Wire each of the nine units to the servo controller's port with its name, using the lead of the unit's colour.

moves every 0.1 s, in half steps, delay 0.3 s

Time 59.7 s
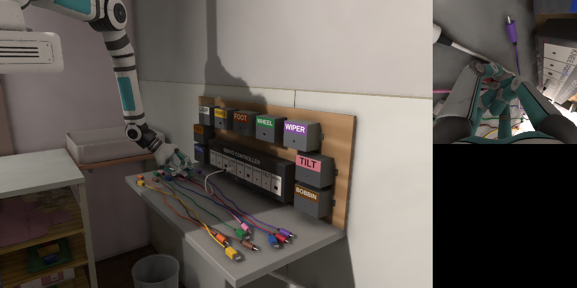C514 R471598532574567498538456419018t500480647i480506599m510513647r492511647l509503630e415457506

R502490493501468507500t500499501
R502494493501464507500
R502494493501464507500
R502492493502464509500
R502494493502464509500
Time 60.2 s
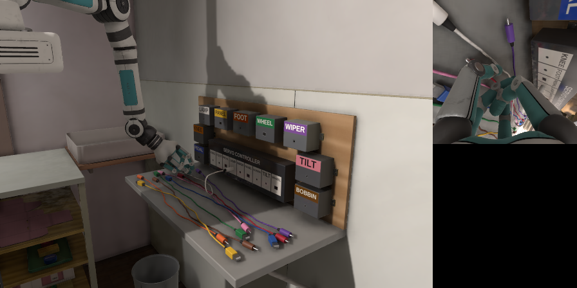C514 R471594531569571514557458429018t500480647i480506599m510513647r492511647l509503630e420450504

R502494493501464507500
R502496493500464508500
R502494493501464510500
R503494494502462509500
R503494494502462509500
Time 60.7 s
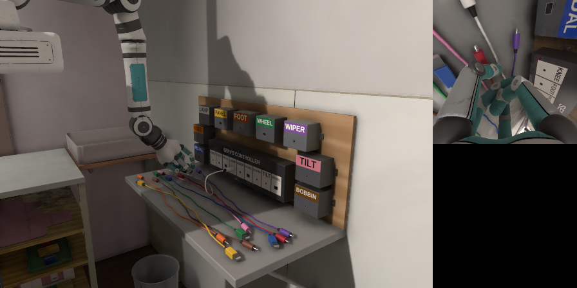C514 R471593530555575536580464452018t500480647i480506599m510513647r492511647l509503630e431445498

R503496494502464509500
R503494494502464509500
R503494494501462507500
R503494494501462507500
R503496494502464509500
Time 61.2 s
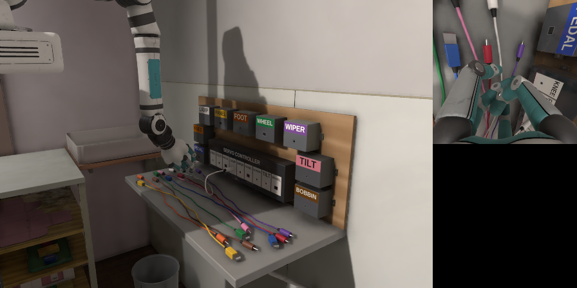C514 R471592530534578552594472481018t500480647i480506599m510513647r492511647l509503630e443442489

R505496493502464509500
R503496492501464510500
R503496494502462509500
R503498494501462507500
R503498494501462507500
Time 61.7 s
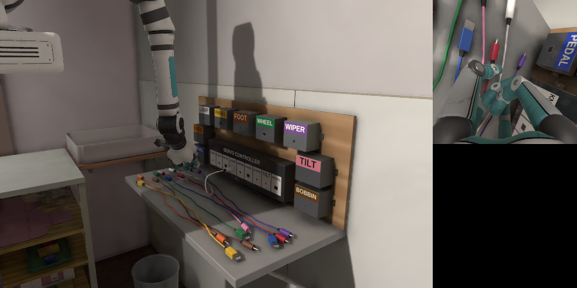C514 R472592529509579561597479514018t500480647i480506599m510513647r492511647l509503630e452442479

R503498494501464510500
R502498493501464510500
R502498493501462507500
R503498494501462507500
R502500496502464509500
